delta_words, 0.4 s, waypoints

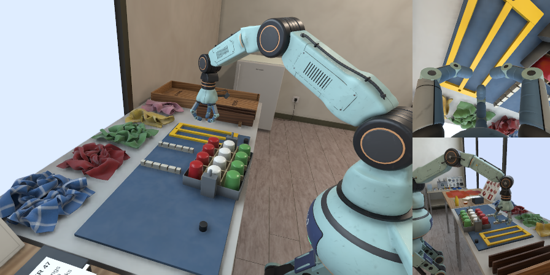R 31 438 985, 0 100 -1, -27 -1 -96, 33, tips 0 -25 132, 21 12 133, -21 12 132. Base. Camera 1331, 4 47 88, 100 -8 0

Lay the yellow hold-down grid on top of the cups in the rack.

R left 1 down 84 away 3 tipaway 0 open 1t500500500i500500499m500500500 B500500500
